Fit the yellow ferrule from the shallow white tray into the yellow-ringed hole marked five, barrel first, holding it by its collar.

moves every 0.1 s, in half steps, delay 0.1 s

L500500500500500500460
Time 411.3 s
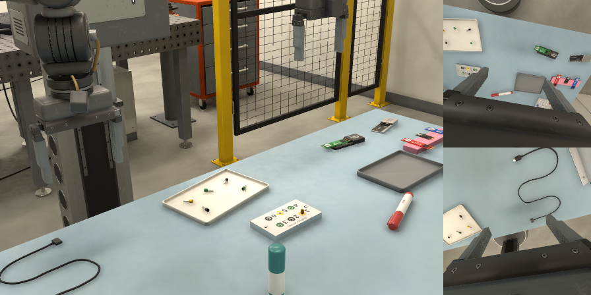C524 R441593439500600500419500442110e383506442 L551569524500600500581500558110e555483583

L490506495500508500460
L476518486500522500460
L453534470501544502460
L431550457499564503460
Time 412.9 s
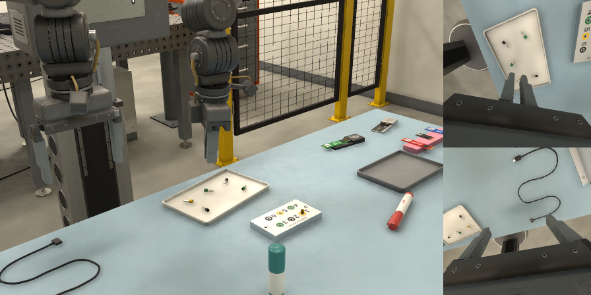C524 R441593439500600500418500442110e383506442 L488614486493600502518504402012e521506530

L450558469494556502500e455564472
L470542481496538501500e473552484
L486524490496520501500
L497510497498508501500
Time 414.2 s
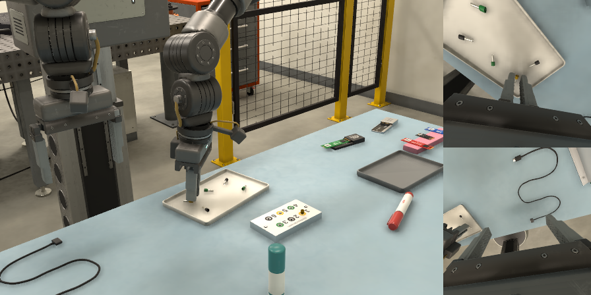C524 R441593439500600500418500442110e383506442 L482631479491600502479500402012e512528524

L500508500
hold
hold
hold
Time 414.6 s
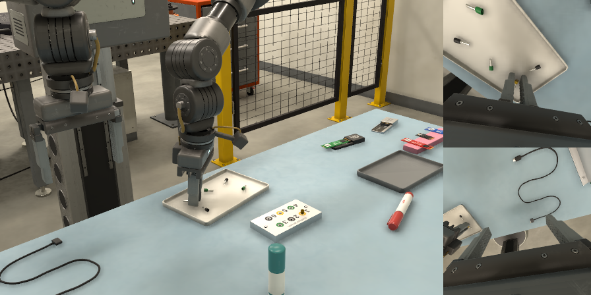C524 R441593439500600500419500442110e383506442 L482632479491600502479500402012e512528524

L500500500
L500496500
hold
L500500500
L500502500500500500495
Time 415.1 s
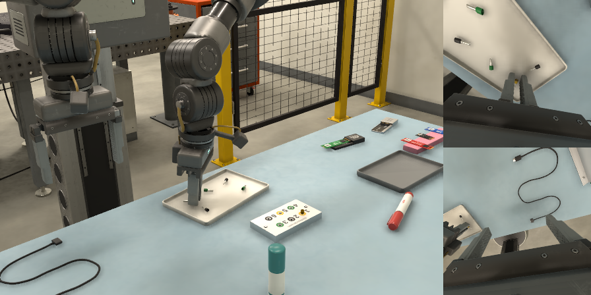C524 R441593439500600500419500442110e383506442 L482632479491600502479500402012e512528524

hold
hold
hold
hold
L501498502500500500497
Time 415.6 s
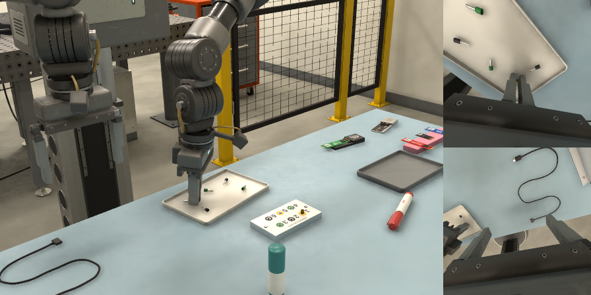C524 R441593439500600500419500442110e383506442 L482632479491600502479500402006e512528524

hold
L500500500
L500500500500500500507
L500498500498502501500
L504488499490512502500
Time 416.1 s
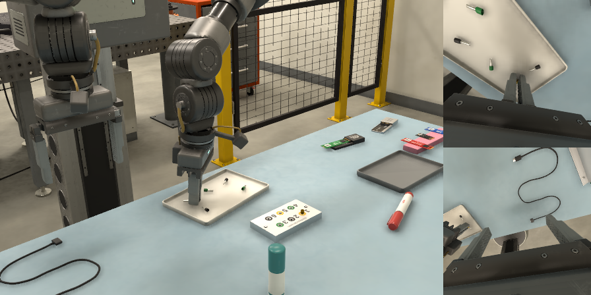C524 R441593439500600500418500442110e383506442 L482632479491600502479500402006e513528524

L509478497481524505500
L526466490465542509500
L543458484452560509500
L556458477440568505500
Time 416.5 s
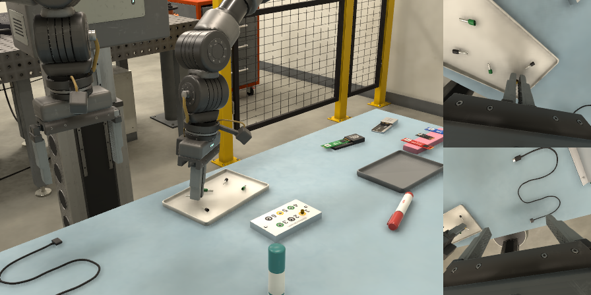C524 R441593439500600500418500442110e383506442 L485627478486598486458481411006e527522531

L563466475436570500500e606504587
Re500498500 L568474471431568491500e602534599
L570480470429564486500e587552598
L573486471426560478500e571560593
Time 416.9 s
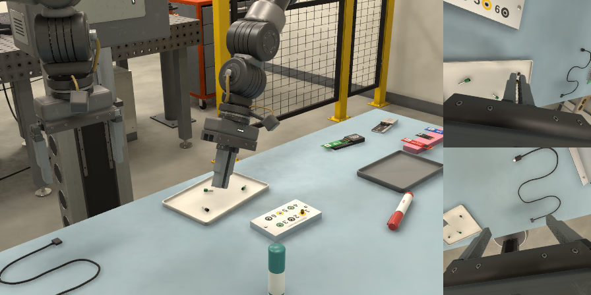C524 R441593439500600500419500442110e383506442 L497621473474587457426454452006e543524545

L573492471422554473500e554576589
L573500471422548469500e536582574
L573504471423542464500
L562512473427534463500
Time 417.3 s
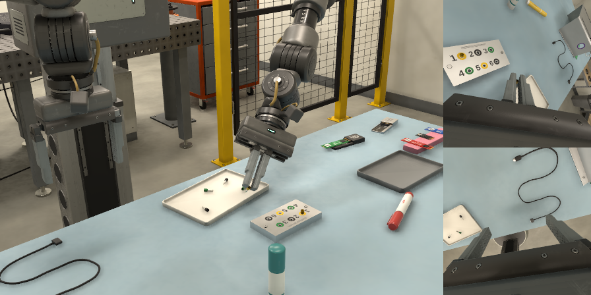C524 R441593439500600500418500442110e383506442 L513619466464557427408464517006e555541565

L554520478436524466500e485598529
L536522487452516473500
L519520495468508482500
L506510498484504491500
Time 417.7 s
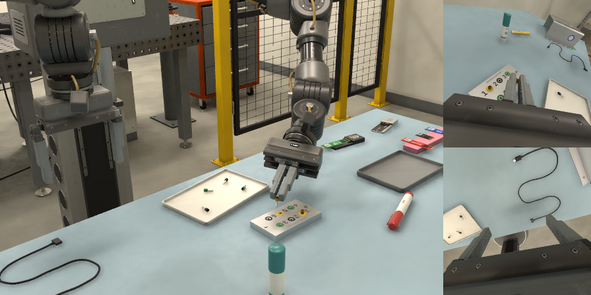C524 R441593439500600500419500442110e383506442 L523622462461535415408494540006e552555568

hold
hold
L500502500
hold
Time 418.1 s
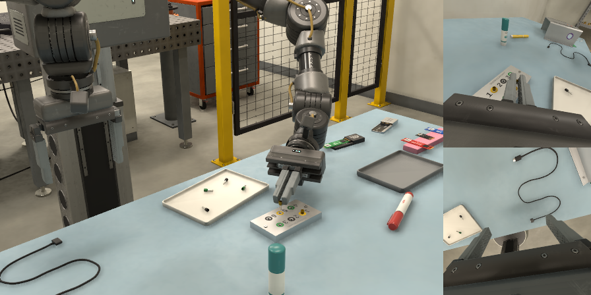C524 R441593439500600500419500442110e383506442 L523623462461530413409500541006e551558568

hold
L500502500
L497504499
L497508499
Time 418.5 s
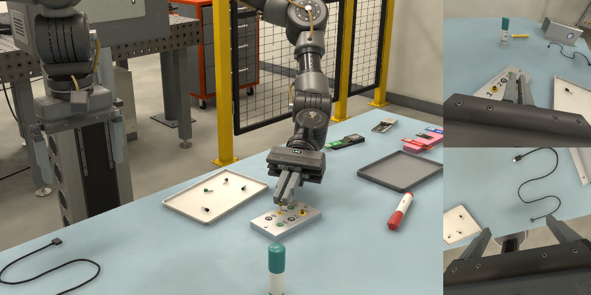C524 R441593439500600500419500442110e383506442 L523624461460530413409500542006e551558568

L500508500
L501508502
L501506504
hold
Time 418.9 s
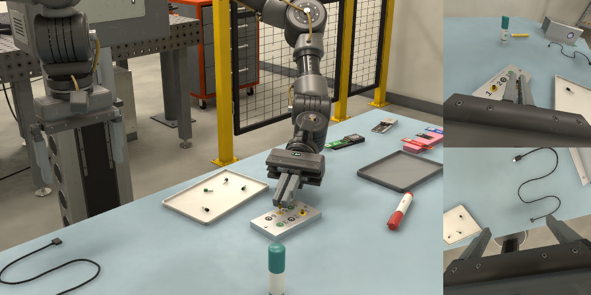C524 R441593439500600500418500442110e383506442 L523625461460530413409500542006e550560568

hold
hold
L501500502
L500496500
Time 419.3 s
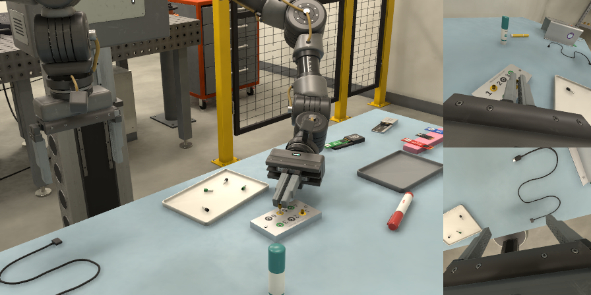C524 R441593439500600500418500442110e383506442 L523625461460530413409500541006e550560568

L499494498
hold
L497502499
L497508499
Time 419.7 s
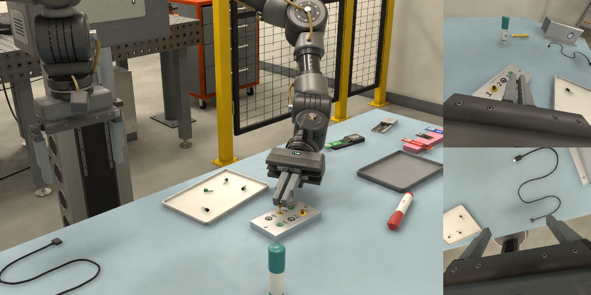C524 R441593439500600500419500442110e383506442 L523624461461531413409500541006e550559568

L500508500
L501508504
hold
hold
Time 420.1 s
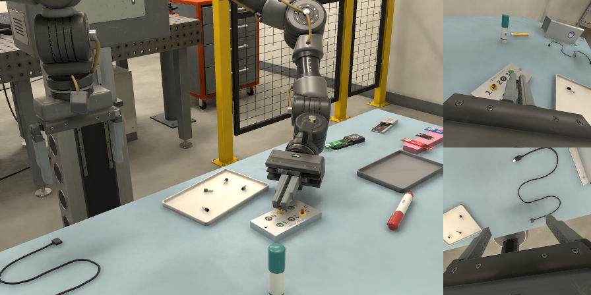C524 R441593439500600500419500442110e383506442 L523626461460530413409500541006e549560568

hold
L500502500502500499500
L500506500506500498500
L500508500509500497500
L500510500512500493500
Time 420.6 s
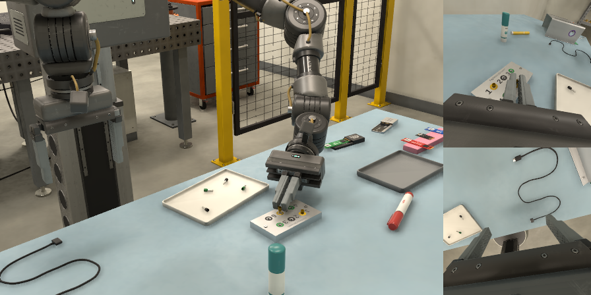C524 R441593439500600500418500442110e383506442 L523626461461534414409500541006e550559567

L500512500512500493500
L499506498509500497500
L500504500506500498500
hold
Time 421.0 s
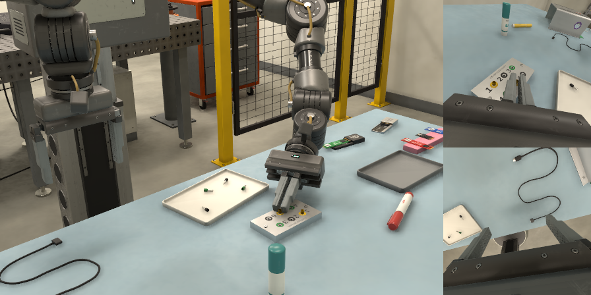C524 R441593439500600500419500442110e383506442 L523628461462540417409500541006e550556566

hold
L500502500500500500512
hold
hold
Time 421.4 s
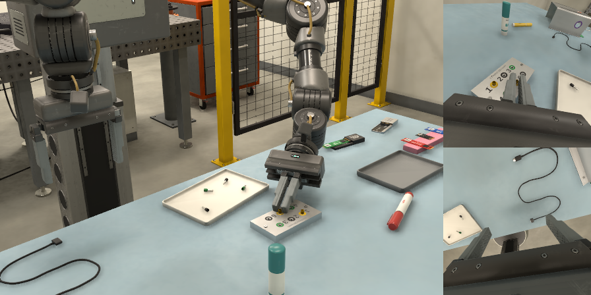C524 R441593439500600500419500442110e383506442 L523628461462540417409500541018e550556566

hold
hold
L498490501
L500474504500500500532
L507450512
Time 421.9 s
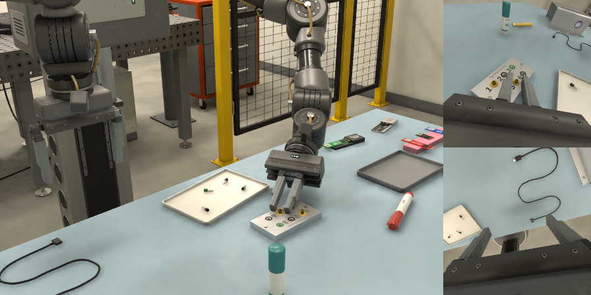C524 R441593439500600500418500442110e383506442 L523627461462540417409500541018e551554566

L511432524
L513424529
L514428533
L512446527
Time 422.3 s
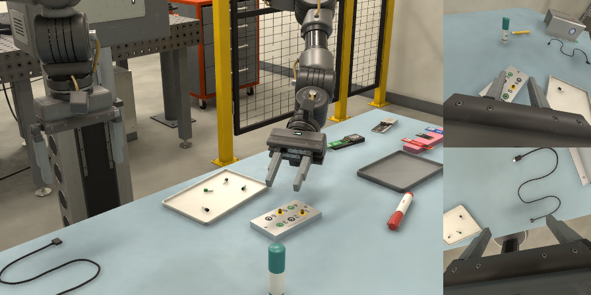C524 R441593439500600500419500442110e383506442 L525613466463541417409500541050e559542574

L508468516e515482529
L503486508
hold
hold
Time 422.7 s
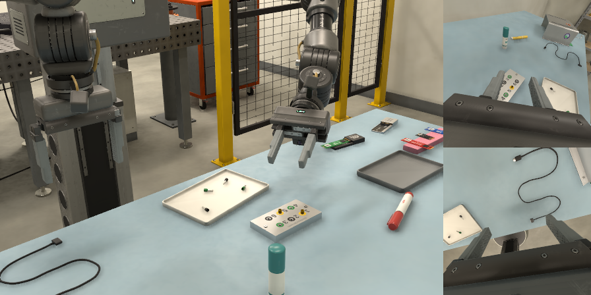C524 R441593439500600500419500442110e383506442 L527607470462541417409500541050e561540578

hold
hold
hold
hold
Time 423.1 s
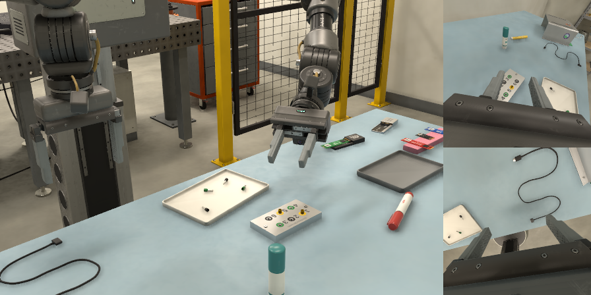C524 R441593439500600500418500442110e383506442 L527607470462541417409500541050e561540578

hold
hold
hold
hold
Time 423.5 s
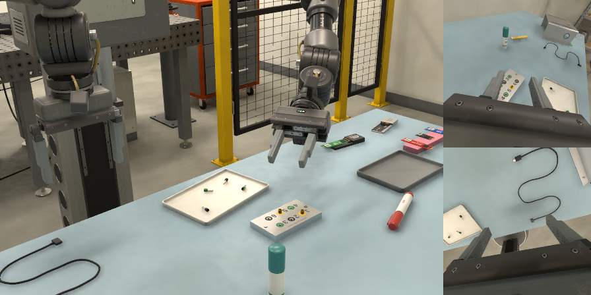C524 R441593439500600500419500442110e383506442 L527607470462540417409500541050e561540578

done
